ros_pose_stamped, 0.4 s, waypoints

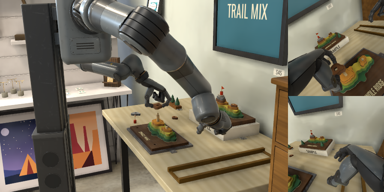R 460 -165 120, -16 65 -74, 97 24 0, 64, tips 17 6 124, 27 87 125, 6 87 125, -13 41 66. L 319 137 116, -1 -16 -99, -100 -6 2, 21, tips 17 -20 108, 26 -71 109, 6 -45 64, -13 -42 57. Base. Camera 111 -1261 566, 10 96 -27, 99 -11 -3
right_pose: {position: {x: 0.4604, y: -0.1649, z: 0.1200}, orientation: {x: -0.575, y: -0.735, z: -0.223, w: 0.284}}
right_gripper: {position: 0.0640}
right_thumb: {thumb_x: 0.0169, thumb_y: 0.0064, thumb_z: 0.1238}
right_index: {index_x: 0.0272, index_y: 0.0866, index_z: 0.1247}
right_middle: {middle_x: 0.0056, middle_y: 0.0872, middle_z: 0.1245}
right_ring: {ring_x: -0.0131, ring_y: 0.0406, ring_z: 0.0664}
left_pose: {position: {x: 0.3188, y: 0.1369, z: 0.1156}, orientation: {x: 0.726, y: -0.683, z: 0.054, w: 0.063}}
left_gripper: {position: 0.0212}
left_thumb: {thumb_x: 0.0168, thumb_y: -0.0205, thumb_z: 0.1077}
left_index: {index_x: 0.0262, index_y: -0.0712, index_z: 0.1088}
left_middle: {middle_x: 0.0056, middle_y: -0.0452, middle_z: 0.0640}
left_ring: {ring_x: -0.0135, ring_y: -0.0421, ring_z: 0.0572}
base: {forward: 0.0000, left: 0.0000, turn_left: 0.000}

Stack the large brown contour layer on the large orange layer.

right_pose: {position: {x: 0.4612, y: -0.1649, z: 0.1200}, orientation: {x: -0.574, y: -0.735, z: -0.223, w: 0.283}}
right_gripper: {position: 0.0639}
right_thumb: {thumb_x: 0.0168, thumb_y: 0.0066, thumb_z: 0.1238}
right_index: {index_x: 0.0276, index_y: 0.0864, index_z: 0.1248}
right_middle: {middle_x: 0.0056, middle_y: 0.0875, middle_z: 0.1245}
right_ring: {ring_x: -0.0134, ring_y: 0.0407, ring_z: 0.0659}
left_pose: {position: {x: 0.3160, y: 0.1244, z: 0.1056}, orientation: {x: 0.768, y: -0.636, z: 0.057, w: 0.058}}
left_gripper: {position: 0.0067}
left_thumb: {thumb_x: 0.0182, thumb_y: -0.0276, thumb_z: 0.1062}
left_index: {index_x: 0.0262, index_y: -0.0636, index_z: 0.1065}
left_middle: {middle_x: 0.0056, middle_y: -0.0452, middle_z: 0.0639}
left_ring: {ring_x: -0.0132, ring_y: -0.0413, ring_z: 0.0577}
